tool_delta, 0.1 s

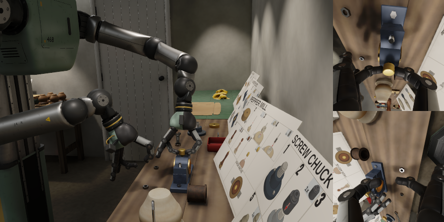R -90 335 788, 48 88 5, -86 46 21, 28, tips 0 -24 129, 23 101 131, 0 22 130, -23 101 131. L 38 341 872, -9 95 -31, 98 3 -19, 19, tips 0 20 129, 23 -86 142, 0 -17 131, -23 -77 146. Base. Camera 435, -1 21 98, 100 4 0

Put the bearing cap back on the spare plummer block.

R493505518508497500501t500500499i500502499m500500500r500502499 L500500501500500500501t500500499i500500500m500501499r500500500 B500500500
